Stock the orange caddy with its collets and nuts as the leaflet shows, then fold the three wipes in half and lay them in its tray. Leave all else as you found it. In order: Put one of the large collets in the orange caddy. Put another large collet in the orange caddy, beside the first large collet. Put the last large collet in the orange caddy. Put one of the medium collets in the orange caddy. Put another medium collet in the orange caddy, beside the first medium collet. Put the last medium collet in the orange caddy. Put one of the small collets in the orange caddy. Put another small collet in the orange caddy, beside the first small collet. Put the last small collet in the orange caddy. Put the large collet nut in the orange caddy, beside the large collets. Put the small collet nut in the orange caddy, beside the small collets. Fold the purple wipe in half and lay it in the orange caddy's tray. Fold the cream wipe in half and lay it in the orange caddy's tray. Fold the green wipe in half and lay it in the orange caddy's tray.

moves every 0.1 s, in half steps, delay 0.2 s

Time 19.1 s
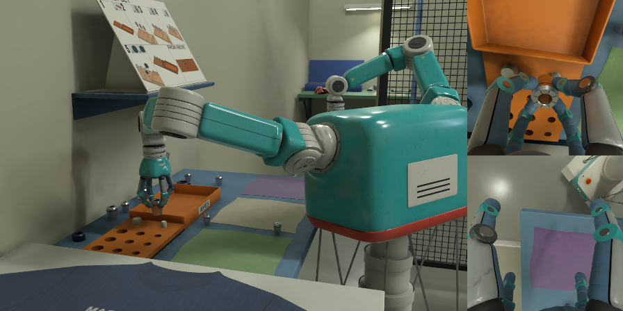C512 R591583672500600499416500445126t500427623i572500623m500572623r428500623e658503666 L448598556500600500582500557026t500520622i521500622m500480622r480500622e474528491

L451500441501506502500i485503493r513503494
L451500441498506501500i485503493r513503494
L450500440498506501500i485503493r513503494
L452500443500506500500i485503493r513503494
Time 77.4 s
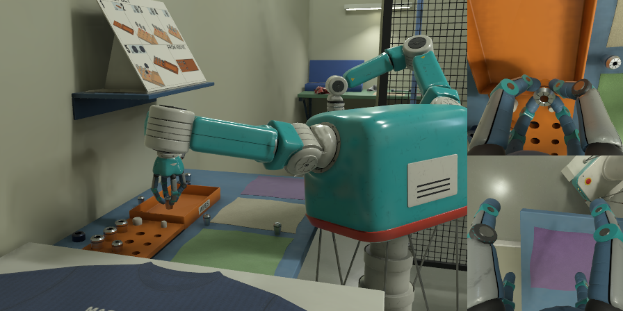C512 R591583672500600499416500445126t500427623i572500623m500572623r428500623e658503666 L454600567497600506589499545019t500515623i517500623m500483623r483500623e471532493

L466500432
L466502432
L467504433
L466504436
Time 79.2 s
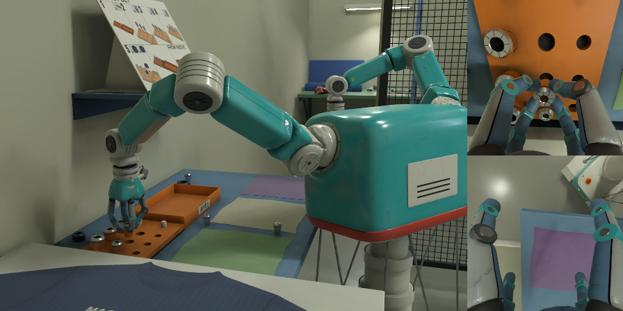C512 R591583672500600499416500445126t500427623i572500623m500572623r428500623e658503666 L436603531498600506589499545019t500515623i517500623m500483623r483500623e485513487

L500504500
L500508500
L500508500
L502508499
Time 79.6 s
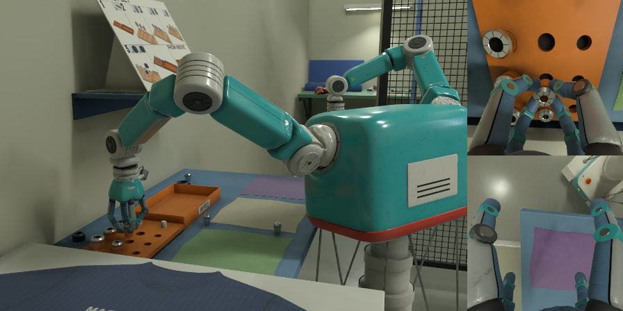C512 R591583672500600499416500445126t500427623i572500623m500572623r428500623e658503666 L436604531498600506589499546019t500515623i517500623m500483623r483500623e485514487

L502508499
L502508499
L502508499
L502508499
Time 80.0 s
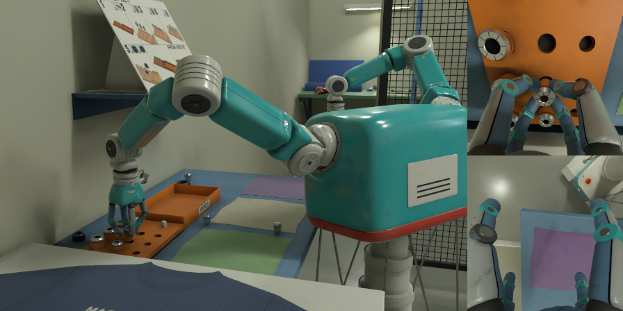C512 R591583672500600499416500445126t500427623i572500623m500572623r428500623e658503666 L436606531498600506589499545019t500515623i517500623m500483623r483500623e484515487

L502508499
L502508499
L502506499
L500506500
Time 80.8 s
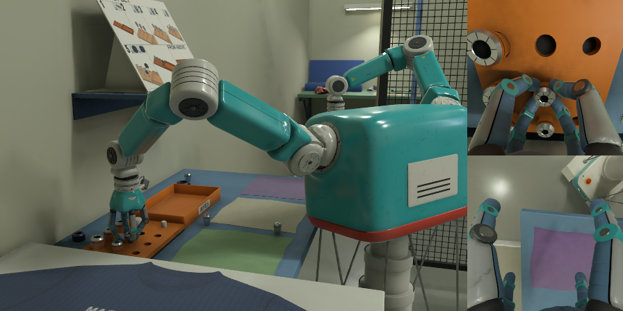C512 R591583672500600499416500445126t500427623i572500623m500572623r428500623e658503666 L436610531497600506589500545019t500515623i517500623m500483623r484500623e482517488

hold
L499498498
hold
Lt500490495i488500494m499515492r514500493
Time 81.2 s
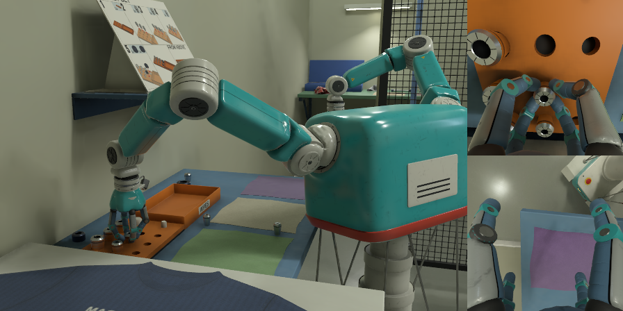C512 R591583672500600499416500445126t500427623i572500623m500572623r428500623e658503666 L436610531498600506589499545019t500515623i517500623m500483623r484500623e482517488

Lt500496499i495500498m500506498r505500498
Lt500501500i501500500m500499500r499500500
Lt500502500i502500500m500498500r498500500
Lt500503500i503500500m500497500r497500500
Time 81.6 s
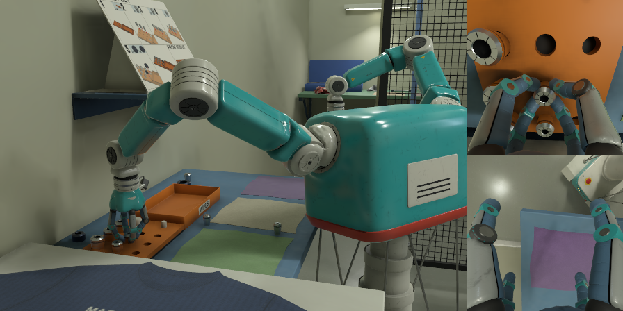C512 R591583672500600499416500445126t500427623i572500623m500572623r428500623e658503666 L436610531498600506589499545021t500516624i517500623m500482623r483500623e482517488

Lt500504500i504500500m500496500r496500500
Lt500508500i508500500m500493500r493500500
Lt500507499i506500500
hold
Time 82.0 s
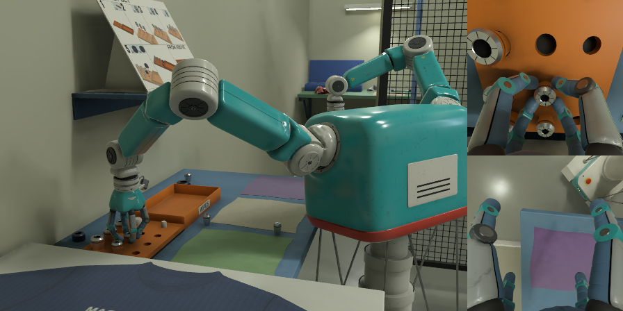C512 R591583672500600499416500445126t500427623i572500623m500572623r428500623e658503666 L436610531497600506589499545028t500521624i521500623m500479623r479500623e482517488

hold
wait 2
L500494500r499500500
L500488500
L502478499
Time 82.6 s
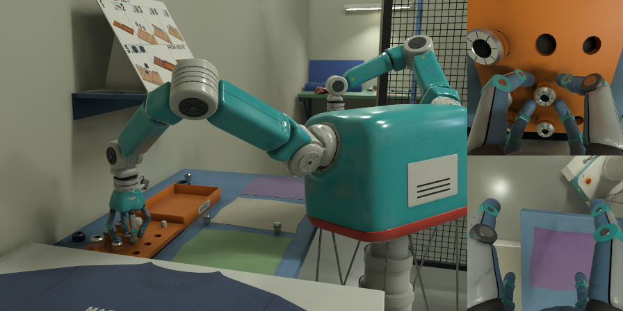C512 R591583672500600499416500445126t500427623i572500623m500572623r428500623e658503666 L436610531498600506589499545039t500527623i526500623m500474623r474500623e482517488

L503470501
L506466510
L512470523
L522480538
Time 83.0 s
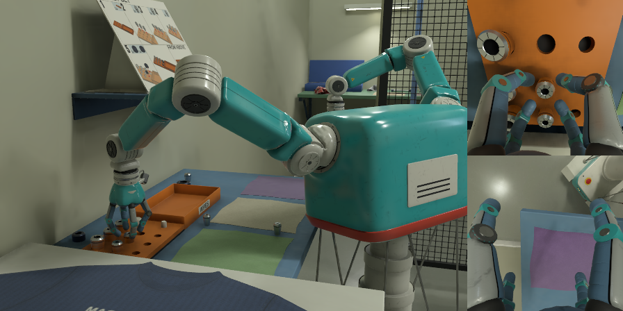C512 R591583672500600499416500445126t500427623i572500623m500572623r428500623e658503666 L436605531497600506589500546039t500527623i526500623m500474623r473500623e484515487

L527490554
L534496564500498500500
L534498568
L535498570501496502500
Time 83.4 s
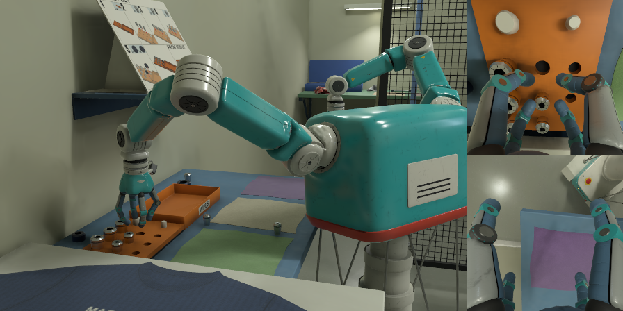C512 R591583672500600499416500445126t500427623i572500623m500572623r428500623e658503666 L442602543497600506589500546039t500527623i526500623m500474623r473500623e482516488

L532496569501494502500
L531496571502494499500
L526496571502494499500
L520496573501492502500
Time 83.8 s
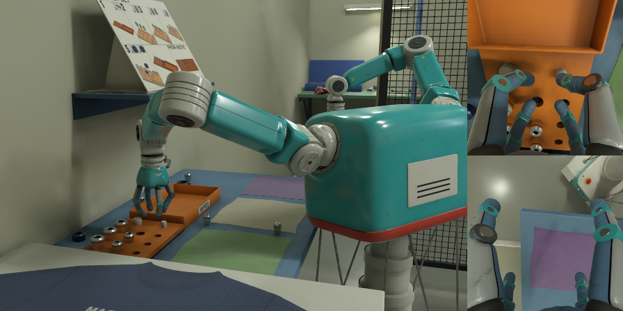C512 R591583672500600499416500445126t500427623i572500623m500572623r428500623e658503666 L448602556496600506587500549039t500527623i526500623m500474623r473500623e477522490

L517496575501492502500
L513496577501492502500
L509496577501492502500
L506498577502492499500
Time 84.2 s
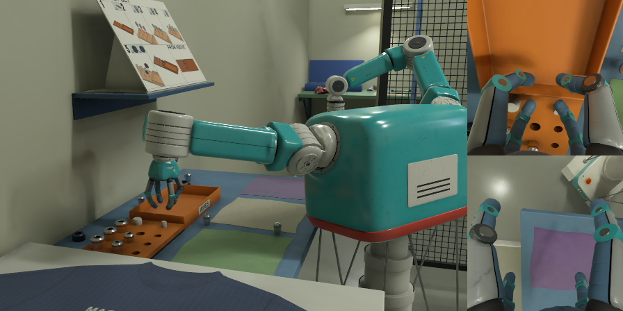C512 R591583672500600499416500445126t500427623i572500623m500572623r428500623e658503666 L453602575495600507584500554039t500527623i526500623m500474623r473500623e466545500

L502498574502492499500
L499498577501492502500
L499496577501492502500
L499496577501492502500
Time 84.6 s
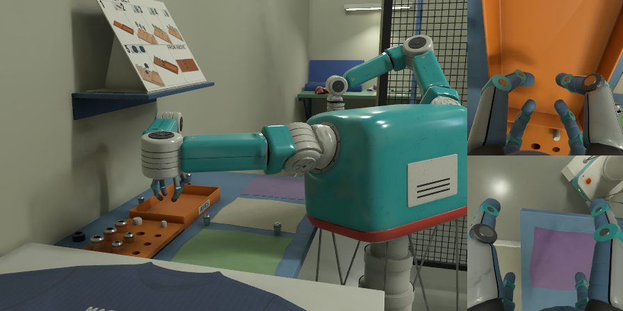C512 R591583672500600499416500445126t500427623i572500623m500572623r428500623e658503666 L453602592495600507580500559039t500527623i526500623m500474623r473500623e461557517

L498498575501492502500
L498498572501492502500
L499496569501492502500
L500496559501494502500
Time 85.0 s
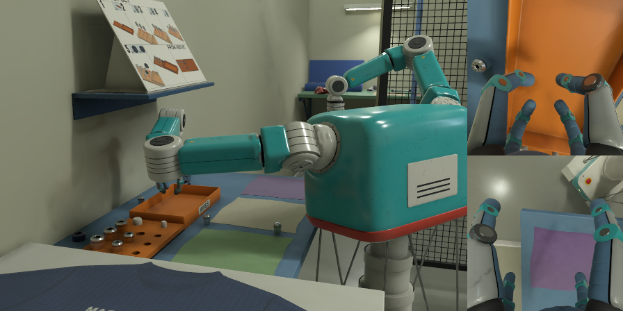C512 R591583672500600499416500445126t500427623i572500623m500572623r428500623e658503665 L453602609494600507577500564039t500527623i526500623m500474623r473500623e461561534

L500496548501494502500
L499496539
L500498531503496501500
L501498521
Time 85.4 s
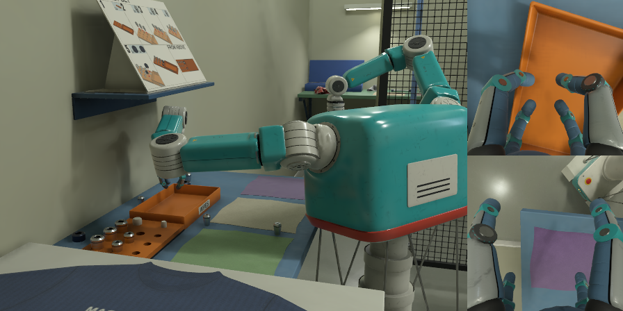C512 R591583672500600499416500445126t500427623i572500623m500572623r428500623e658503665 L453602620493600507574501567039t500527623i526500623m500474623r473500623e462562544

L500496512
L500496504500500500500
hold
hold
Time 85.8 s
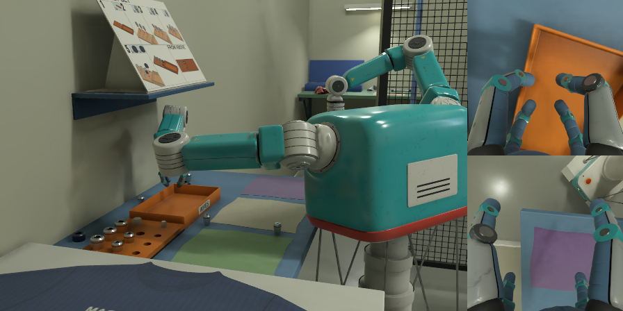C512 R591583672500600499416500445126t500427623i572500623m500572623r428500623e658503666 L453602624493599508573500568039t500527623i526500623m500474623r473500623e463562549

B500500499
B500500490
B500500474
L503496501 B500500457
R504498500 L504496502 B500498446
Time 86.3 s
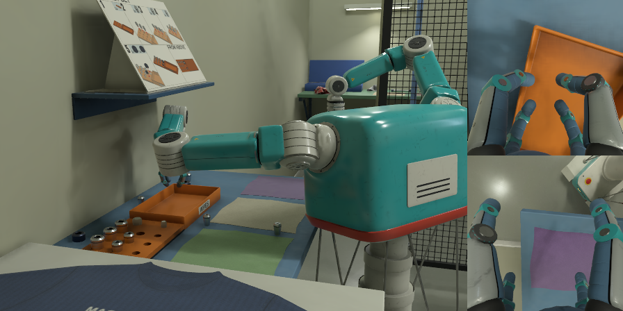C512 R592583673500600499416500446126t500427623i572500623m500572623r428500623e659503665 L453602625493599508573500568039t500527623i526500623m500474623r473500623e463562550

R503498501 B500496439
B500494439
B500492445
B500489458
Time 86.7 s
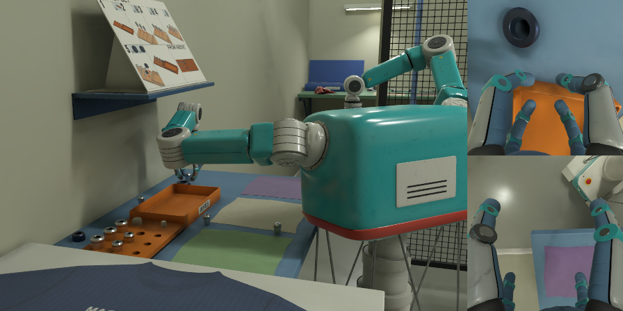C512 R612583672500600499408500462126t500427623i572500623m500572623r428500623e678503651 L466602650494599509584500554039t500527623i526500623m500474623r473500623e464562578

B500487473
L499498498
R498496497 L498496494
hold
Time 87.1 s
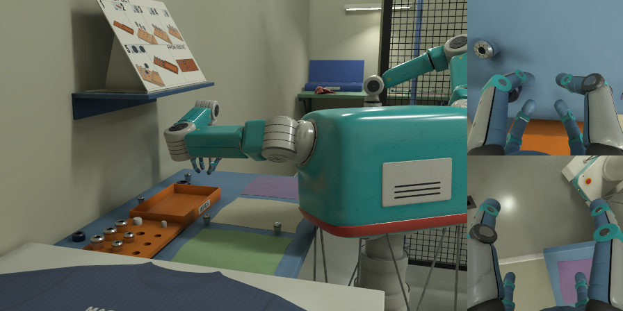C512 R623583671500600499404499472126t500427623i572500623m500572623r428500623e685503644 L477602665495599509590500544039t500527623i526500623m500474623r473500623e465562591

hold
L500498500 B500500500
L498498501
L493498504
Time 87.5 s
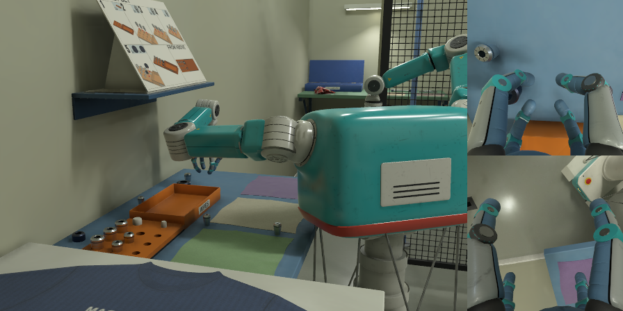C512 R623583671500600499404500473126t500427623i572500623m500572623r428500623e685503644 L477602665495599509590500544039t500527623i526500623m500474623r473500623e465562591

L487496509
L482498516
L476502522
L471502528
